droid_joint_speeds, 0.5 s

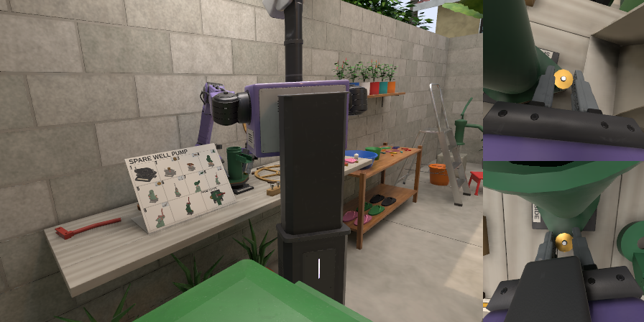R joints 82 -5 69 49 -33 -78 -68, 494 113 881, -30 32 -90, 72 69 0, 28. L joints 107 2 -11 78 57 -92 35, 419 240 881, -59 -43 -69, -60 80 0, 28. Torso joints 822. Base. Camera -929 364 1282, 96 -16 -23, -17 -98 -5

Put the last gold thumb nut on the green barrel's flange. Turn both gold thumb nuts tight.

[0.00, 0.00, 0.00, -0.01, 0.00, 0.00, 0.00, 0.82, 0.10, 0.15, -0.04, 0.25, 0.23, 0.24, 0.02, 0.54, 0.001, 0.000, 0.000, 0.000]
